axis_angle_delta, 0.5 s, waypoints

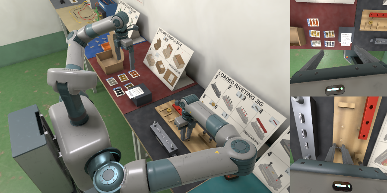R 532 -60 838, 0 0 -100, 100 -8 0, 25. L 424 411 1092, 0 0 -100, 16 -99 0, 128. Base. Camera 28 -600 1804, 33 66 -68, 87 -49 -4

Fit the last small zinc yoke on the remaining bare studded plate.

right position: -0.6 0.1 1.4; rotation: -0.02 0.02 1.00 5.2; gripper: 2.3
left position: 0.0 0.0 0.0
base: 0.0 0.0 0.0
